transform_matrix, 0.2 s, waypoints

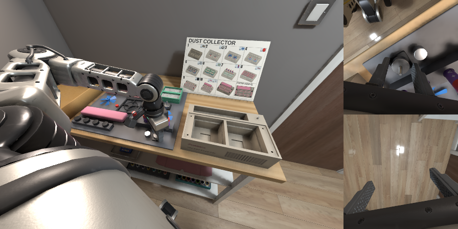R 398 -480 1090, 0 0 -100, 77 64 0, 110. L 292 265 850, 0 0 -100, 36 93 0, 44. Base. Head 37 44. Camera 105 50 1227, 57 44 -69, 61 -79 0
right matrix: -0.643 0.766 -0.001 0.398 0.766 0.643 0.004 -0.480 0.004 0.002 -1.000 1.090; gripper: 0.110
left matrix: -0.932 0.362 0.001 0.292 0.362 0.932 -0.003 0.265 -0.002 -0.003 -1.000 0.850; gripper: 0.044
base: 0.000 0.000 0.000
head: 0.653 0.766

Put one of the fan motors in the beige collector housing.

left matrix: -0.932 0.362 0.004 0.292 0.362 0.932 -0.003 0.265 -0.005 -0.002 -1.000 0.847; gripper: 0.038
